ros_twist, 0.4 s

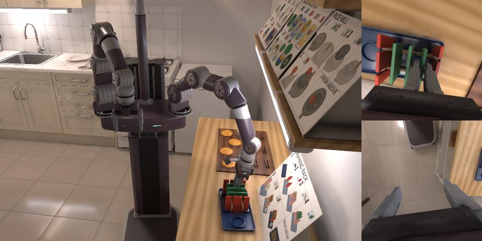R 348 -37 388, 0 0 -100, 0 100 0, 94. L 378 442 92, -2 -21 -98, -100 8 1, 15. Base. Camera 1459 144 998, -89 3 -46, 4 100 0

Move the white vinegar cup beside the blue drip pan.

right_twist: {linear: {x: -0.001, y: 0.000, z: 0.000}, angular: {x: 0.00, y: 0.00, z: 0.00}}
right_gripper: {position: 0.094}
left_twist: {linear: {x: 0.000, y: -0.002, z: 0.012}, angular: {x: 0.00, y: 0.00, z: 0.00}}
left_gripper: {position: 0.015}
cmd_vel: {linear: {x: 0.000, y: 0.000}, angular: {z: 0.000}}
